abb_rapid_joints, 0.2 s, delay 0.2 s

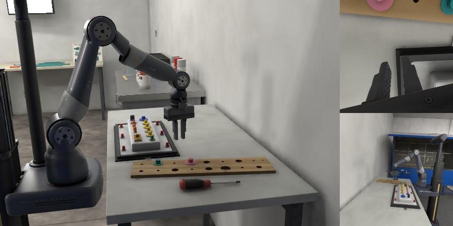R joints -11 29 90 0 62 87, 483 80 86, -1 -1 -100, -97 -24 1, 19. Torso joints 461. Base. Camera 237 -1196 531, 16 95 -26, 99 -17 -3
MoveAbsJ [-10.7,29.2,89.7,-0.2,61.5,86.9], vmax, fine, tool0;
g_MoveTo 19.4;
Set_torso [460.6];
Set_base [0.0,0.0,0.0];

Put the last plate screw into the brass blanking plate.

MoveAbsJ [-5.9,36.5,79.0,-0.6,64.0,64.5], vmax, fine, tool0;
Set_base [0.1,0.2,0.0];
